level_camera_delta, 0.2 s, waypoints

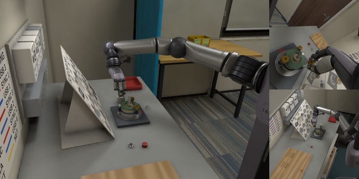R -44 432 852, 4 99 -12, 33 -13 -94, 11, tips 12 27 104, 21 49 105, 5 51 105, -8 37 47. Base. Camera 546, 2 43 90, 100 -4 0

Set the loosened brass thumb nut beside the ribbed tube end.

R521487558500515500489t503514495i498492497m500494497r500499500 B500500500
